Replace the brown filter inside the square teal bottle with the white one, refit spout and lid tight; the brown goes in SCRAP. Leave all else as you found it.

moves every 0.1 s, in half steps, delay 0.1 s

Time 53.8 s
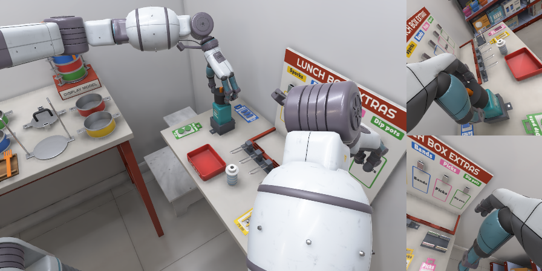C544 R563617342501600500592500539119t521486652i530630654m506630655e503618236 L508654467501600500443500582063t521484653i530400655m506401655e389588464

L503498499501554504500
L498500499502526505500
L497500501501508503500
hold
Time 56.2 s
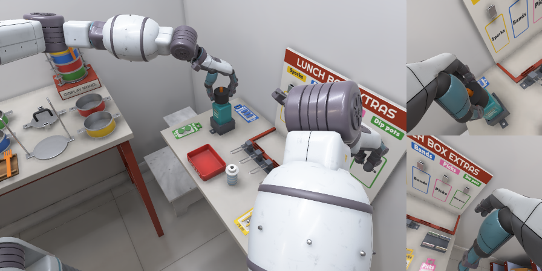C544 R563617342501600500592500539119t521486652i530630654m506630655e503618236 L508654467500600499409500458049t521477653i530407655m505409654e370585467

L502498501502404501500
L502498501504398501500e579548471
L504498501503396503500t503479496
L504500501503396503500
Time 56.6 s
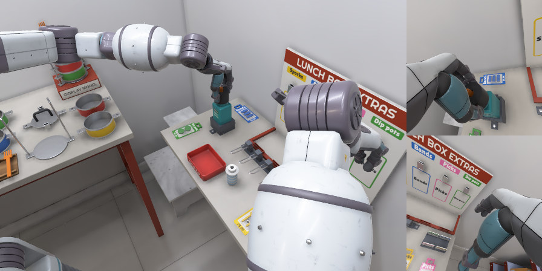C544 R563617342501600500592500539119t521486652i530630654m506630655e503618236 L508654467501600498456499410049t521477653i530407655m506409654e381594463

L502498501503404503500e597540454
L500498500503432503500
L500498500502462505500
L498496499
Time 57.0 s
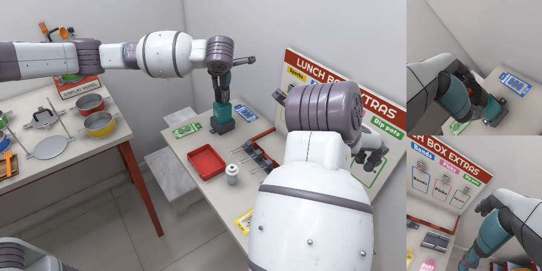C544 R563617342501600500592500539119t521486652i530630654m506630655e503618236 L509653467502600499520499402049t522477653i530407655m506409654e398602455

L498488499501496503500
L500484500
L500484500
L500490500
